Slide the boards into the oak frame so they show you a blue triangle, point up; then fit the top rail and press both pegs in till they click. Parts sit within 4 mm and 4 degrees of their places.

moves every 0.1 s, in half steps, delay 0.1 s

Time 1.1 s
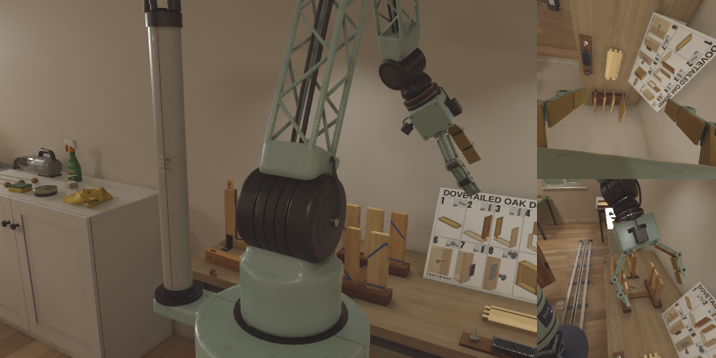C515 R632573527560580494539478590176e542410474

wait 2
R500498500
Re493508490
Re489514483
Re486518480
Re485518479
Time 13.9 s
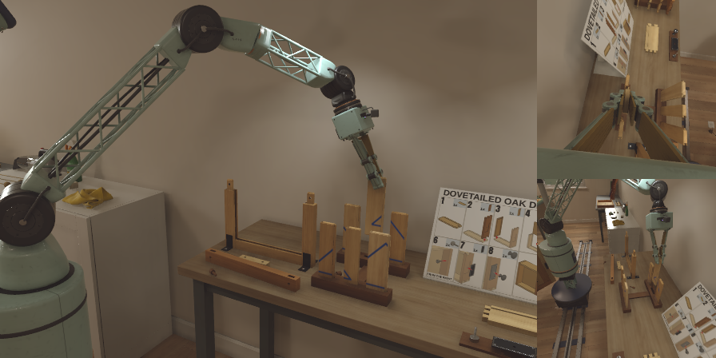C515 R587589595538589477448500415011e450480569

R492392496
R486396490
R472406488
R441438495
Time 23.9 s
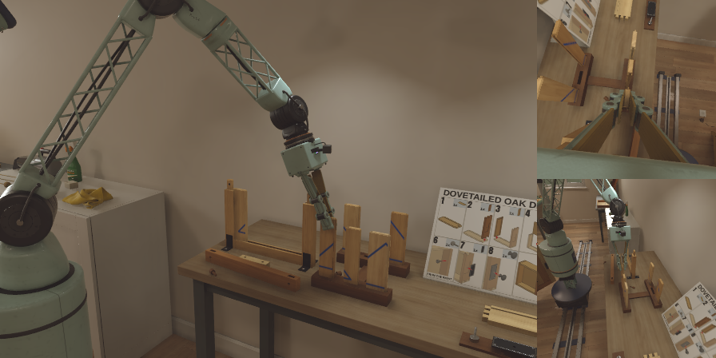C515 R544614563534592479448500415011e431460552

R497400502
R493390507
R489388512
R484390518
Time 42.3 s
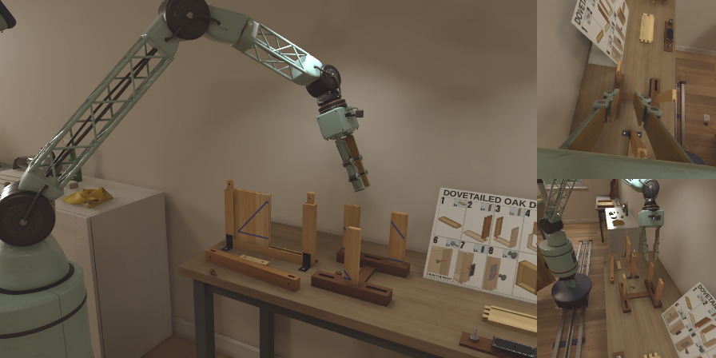C515 R576595593535591477447499415036e443474568

R607540468
R600548473500498493500
R590560475
R565572482
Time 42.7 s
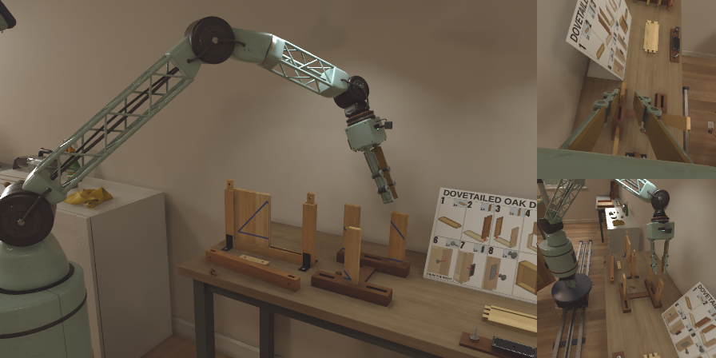C515 R599606586536590477447499415036e463493567

R533578492
R511568498
R500550500
R500530500
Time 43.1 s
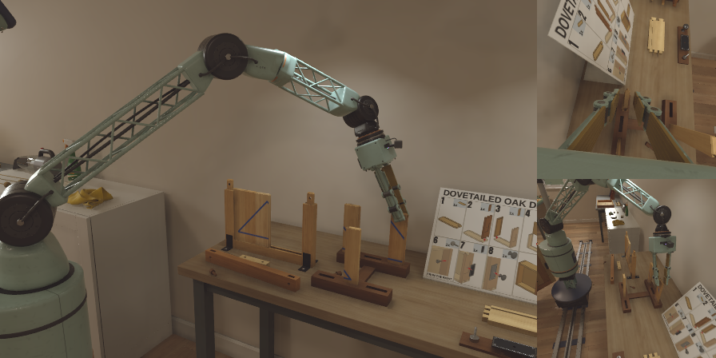C515 R604618585537590476448499415036e468499568

R498512501
hold
hold
hold
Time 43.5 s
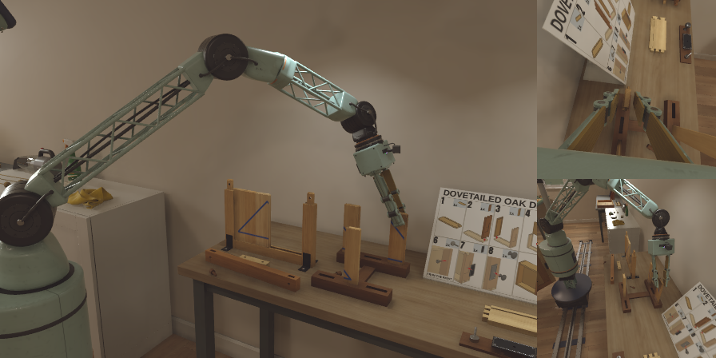C515 R603621585538589477448500415036e468500568

R500502500500500500464
hold
hold
hold
hold
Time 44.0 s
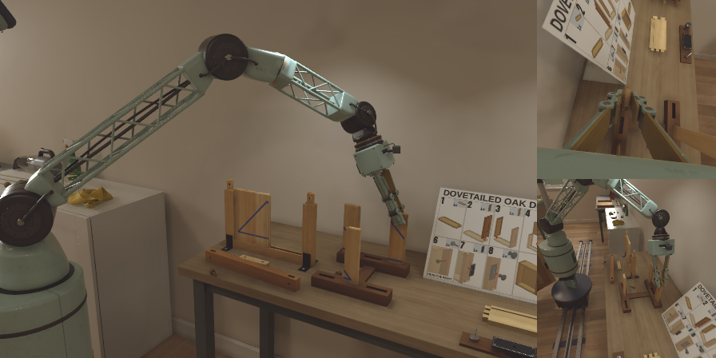C515 R603621585538589477448500415011e468500568

hold
R500492500
R500476500
R500452500
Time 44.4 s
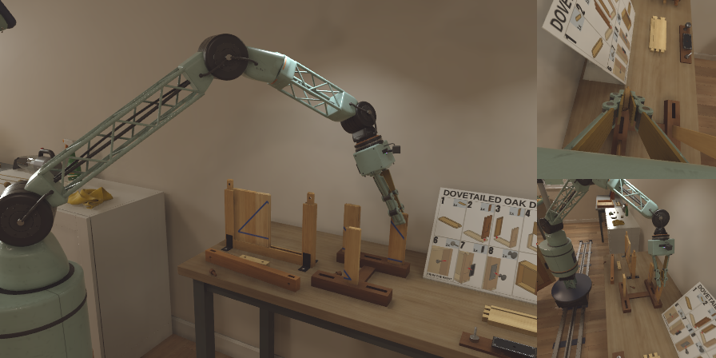C515 R603621585538589477448500415011e468500568

R499430498
R497410499
R496396501
R493386505
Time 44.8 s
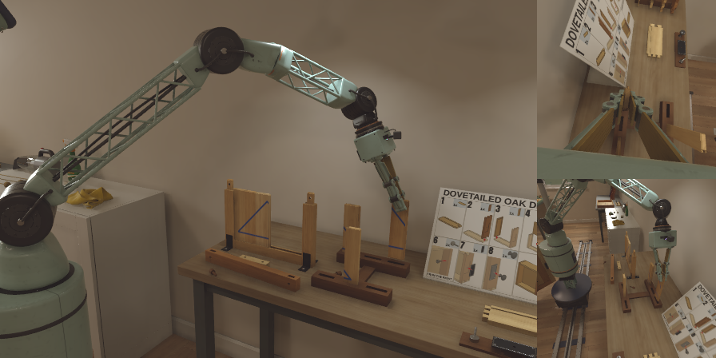C515 R603607585539589477448500415011e465495567

R487388506
R478388510
R471392515
R453402523
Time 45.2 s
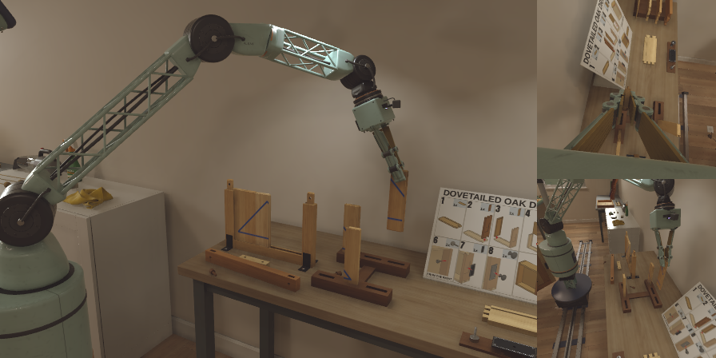C515 R600583587539589477448501415011e458487565

R433422533
R414448541
R401478546
R393496546
